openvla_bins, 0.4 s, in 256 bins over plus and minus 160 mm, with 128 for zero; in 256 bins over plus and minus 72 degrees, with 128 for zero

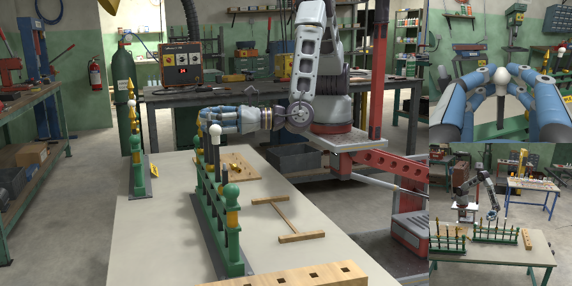R -25 -63 1059, -100 2 7, 6 -32 95, 12, tips 18 -12 146, 18 16 146, -18 15 146, -18 -14 145. Base. Camera 505, -5 -96 -26

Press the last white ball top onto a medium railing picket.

128 123 128 128 128 128 0 128 128 128 128 128 128 128 128 128 128 128 128 128 128 128
